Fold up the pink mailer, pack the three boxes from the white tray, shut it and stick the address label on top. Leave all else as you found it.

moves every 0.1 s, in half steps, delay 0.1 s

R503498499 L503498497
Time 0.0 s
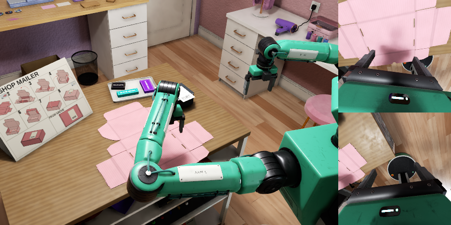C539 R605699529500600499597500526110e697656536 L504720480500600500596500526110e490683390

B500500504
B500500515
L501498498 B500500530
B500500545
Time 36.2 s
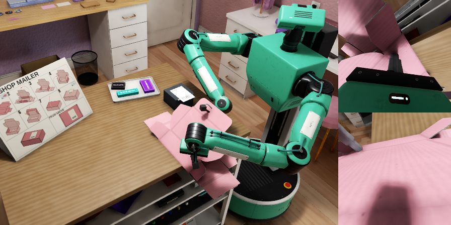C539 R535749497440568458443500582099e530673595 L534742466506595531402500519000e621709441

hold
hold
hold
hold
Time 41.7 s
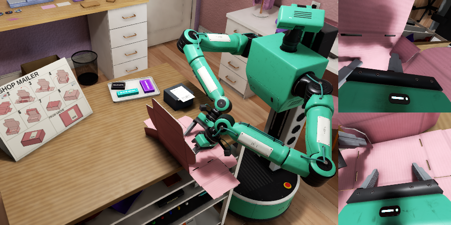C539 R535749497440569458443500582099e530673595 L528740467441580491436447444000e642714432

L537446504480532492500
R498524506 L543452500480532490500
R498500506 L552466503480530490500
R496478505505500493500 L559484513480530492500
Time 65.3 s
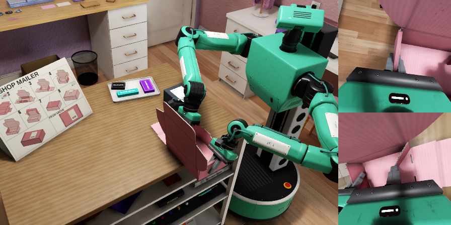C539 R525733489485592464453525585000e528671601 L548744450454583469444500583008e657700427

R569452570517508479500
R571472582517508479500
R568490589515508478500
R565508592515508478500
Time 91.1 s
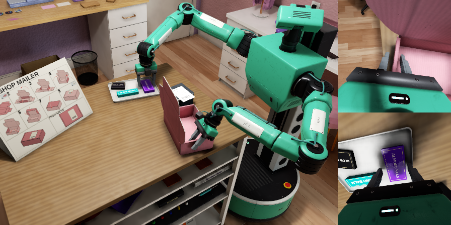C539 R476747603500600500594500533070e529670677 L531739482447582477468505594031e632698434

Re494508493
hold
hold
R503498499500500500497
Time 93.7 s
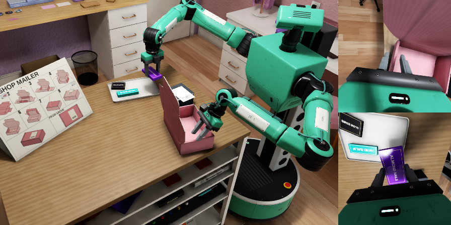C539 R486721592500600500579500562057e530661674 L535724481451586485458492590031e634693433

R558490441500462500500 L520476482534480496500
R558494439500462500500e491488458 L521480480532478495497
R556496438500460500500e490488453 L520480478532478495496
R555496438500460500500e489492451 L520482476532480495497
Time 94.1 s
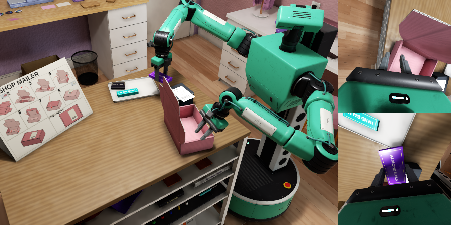C539 R498718579499600500558500581057e529659667 L538719478455589499444473578028e640694431

R552498434499462497500e489494446 L519484473532480495500
R550498434499462497500 L517486472532480495497
R548498433500462500500 L515488472532480495500
R544498431500462500500 L516492470532480495497
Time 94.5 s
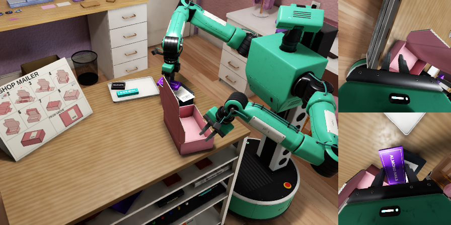C539 R509718564500600500532500595057e527657656 L542716472457589514432458560022e647696429

R541498428500462500500 L514492471532480495500
R539498429500462500500e496498428 L512492470532478495497
R535498428500460500500e499498426 L512494470532478495500
R533500427498460499500e498504424 L511494477525484497497
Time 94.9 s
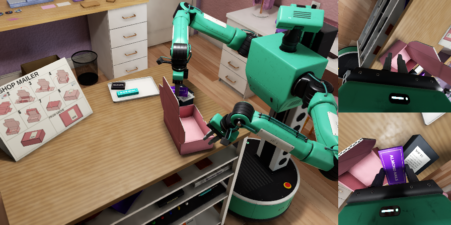C539 R517718549500600500504500600057e526656641 L545714465457585528423448537016e654699428

R532500424498462499500
R527500425498466499500 L502498501503498499497
R523502425500472500500 L500498504500500500500
R521504424499480502500 L501498503500500500497
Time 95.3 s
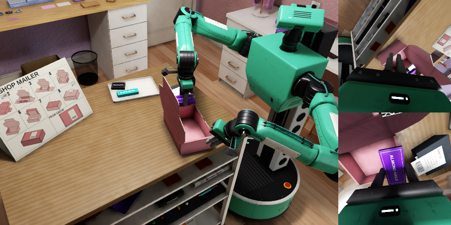C539 R524718532501600500476500597057e526657625 L546714462456582535420446525010e657700427

R524506423
R524510423e519512419 L501498503500500500497
R521516424e523514421
R518530432e520522426
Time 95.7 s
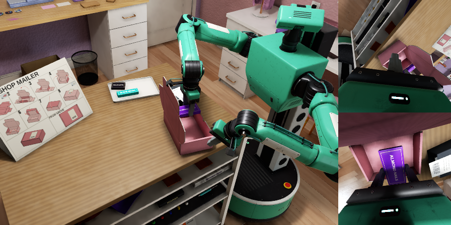C539 R529720515500600500467500595057e529660608 L546714462456582535420446525000e657700427

R516546442e517530436
R512560459
R507572477
R504578491
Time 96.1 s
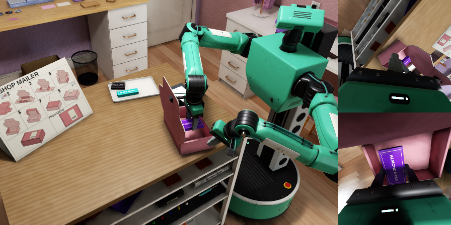C539 R532730502500600500468500595057e532665595 L546714461456582535420446525000e657700427

R503580499
R501568503
R501546503
R501524503
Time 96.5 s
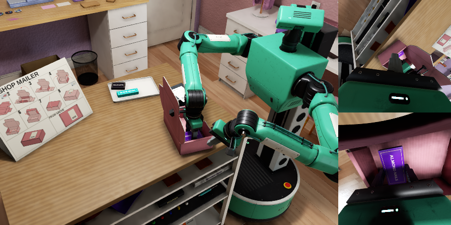C539 R532746501500600500468500595057e531674593 L546714462456582535420446525000e657700427

hold
R500500504
hold
hold
hold
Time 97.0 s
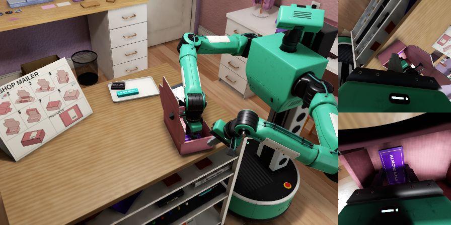C539 R532749501500600500468500595057e531676592 L546714462456582535420446525000e657700427

hold
L500496506
hold
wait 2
R501500503500500500510
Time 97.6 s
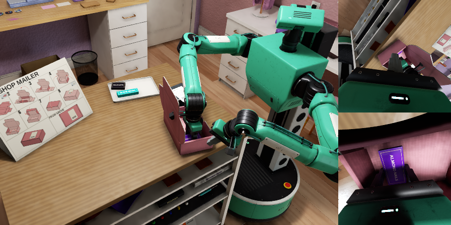C539 R532749501500600500468500595057e531676592 L546714462456582535420446525000e657700427

hold
hold
hold
R501472503
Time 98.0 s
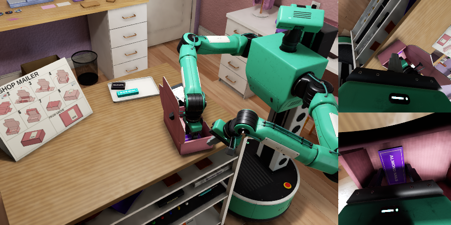C539 R532750501500600500468500595067e531676592 L546714462456582535420446525000e657700427

R501426503
R498394510e509450510
R498386523e509440521
R491402546
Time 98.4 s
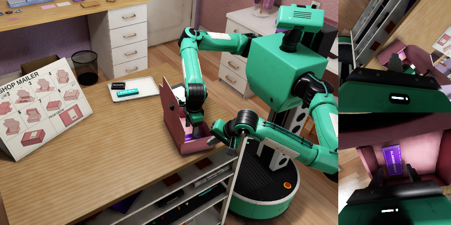C539 R532734502500600500468500595067e532669594 L546714462456582535420446525000e657700427

R482424574
R475450597501502498500
R473468607501506498500
R471482611500506500500
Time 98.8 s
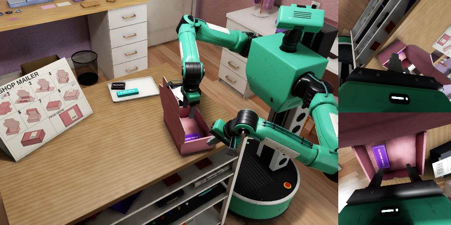C539 R528720518500600500469501595067e529660609 L546714462456582535420446525000e657700427

R469490610500506500500e483492603
R462496608502508501500e489498599
R453498604502508501500e491506593
R442498600501506498503e493512588
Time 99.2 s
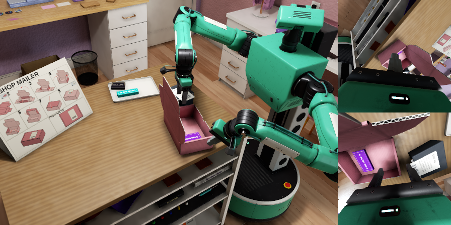C539 R520718541499600499474500597067e525658631 L546714462456582535420446525000e657700427

R433498594501506498500e497514578
R425500587500508500500e500518566
R419500580500508500500e500518556
R413498573502506501500
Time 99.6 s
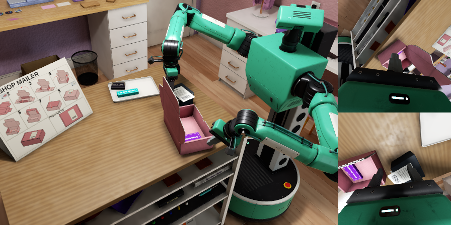C539 R505718560500600499479501598070e525660650 L546714462456582535420446525000e657700427

R407500567502506501500
R404502559500508500503
R401500556500508500500
R400500553499506502500
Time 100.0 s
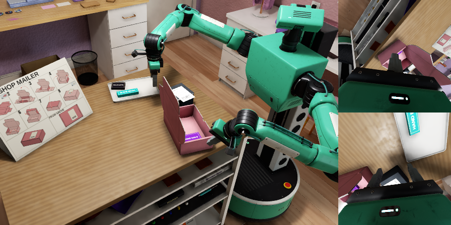C539 R484718573501600500484501599073e524664658 L546714462456582535420446525000e657700427

R402504554499506502500e492512486
R402508554502508501500
R402508552501508503500
R406518553499506502500
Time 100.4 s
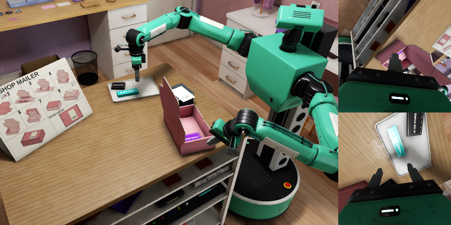C539 R463720585501600500489500599073e523668657 L546714462456582535420446525000e657700427

R411528557499506502500
R419544558499506502500
R431560561
R451554547502502501500
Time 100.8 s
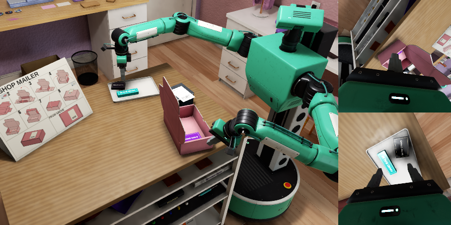C539 R444728597501600499493501600073e521674652 L546714462456582535420446525000e657700427

R479528522
R499504502
R504496500
R502496501499500502500
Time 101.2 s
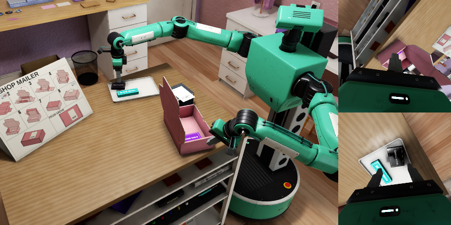C539 R439733602501600500494500600073e519678650 L546714462456582535420446525000e657700427

R504510501499500502497
R510532506
R513548510500502500497
R513554510e499518513
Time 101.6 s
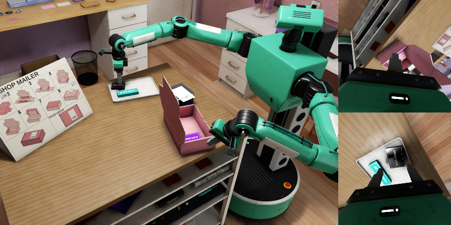C539 R440738602500600500494500600067e520680652 L546714462456582535420446525000e657700427

R512542507500502500497
R507518503
hold
hold
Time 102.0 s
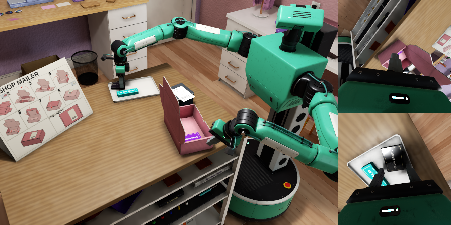C539 R442745603500600500495500600064e520682655 L546714462456582535420446525000e657700427

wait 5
R502502501
R502506501
R502516501
R504524501
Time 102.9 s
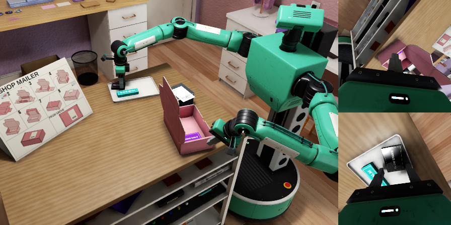C539 R442746603500600500495500600064e520682655 L546714462456582535420446525000e657700427

R503518503
hold
hold
R502496501498500499497
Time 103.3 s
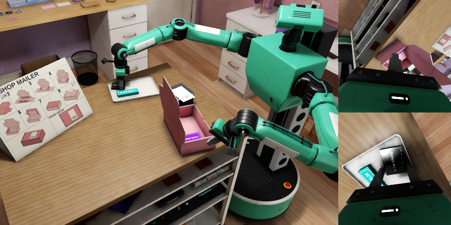C539 R442749603500600500495500600064e519684655 L546714462456582535420446525000e657700427

R502498501500500500496
R502498501500500500497
hold
R502498501500500500497
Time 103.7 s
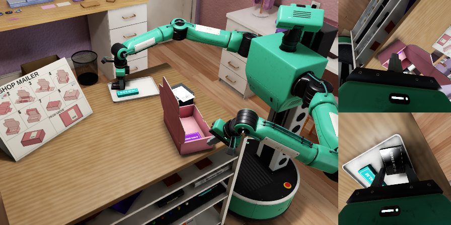C539 R442749603500600500495500600058e519684655 L546714462456582535420446525000e657700427

hold
R504498501500500500497
hold
R502490501
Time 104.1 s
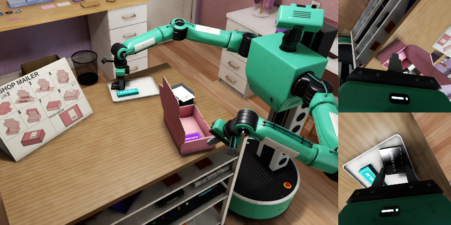C539 R442749603500600500495500600054e519684655 L546714462456582535420446525000e657700427

R505454498
R511412494
R524392488500498500500
R538398480500496500500
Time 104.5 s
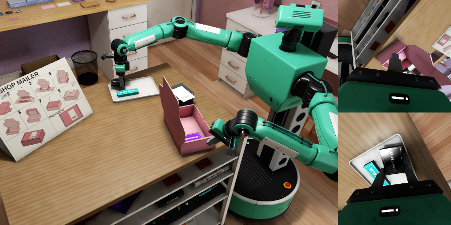C539 R443740603500600500495500600054e520680656 L546714462456582535420446525000e657700427

R559420470500494500500
R577442457500492500500e514464518
R590462452500490500500e512468518
R595474449500490500500
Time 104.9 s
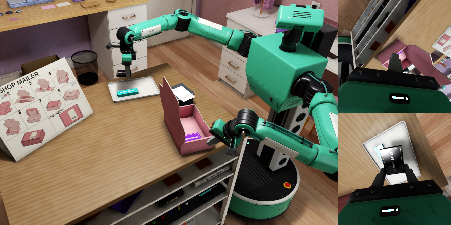C539 R454723596500600500491500600054e523671660 L546714462456582535420446525000e657700427

R596482447500490500500
R597488446501490498500
R598494446501490498500
R598496446499492497500e504486491
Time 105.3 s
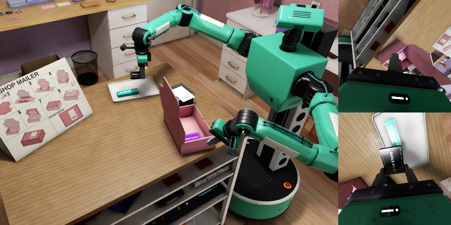C539 R474718585499600500484500599054e525667663 L546714462456582535420446525000e657700427

R597496446498492499500
R597496444500490500500
R594498440500490500500
R591498437498490499500e495488459
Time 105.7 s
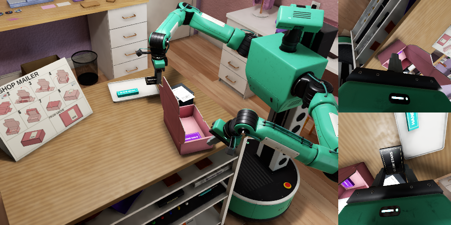C539 R495718573499600500477500597054e526663661 L546714462456582535420446525000e657700427

R588500434499490497500e496482449
R585498430501492498500
R579498426500492500500
R573500419498492499500
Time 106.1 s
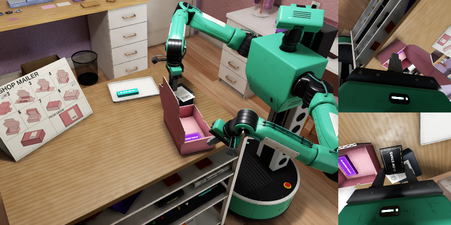C539 R513718559500600500471500596054e525659651 L546714462456582535420446525000e657700427

R559504411e499492409
R546506404e503494398
R535520404e505506394
R529540410e504520403
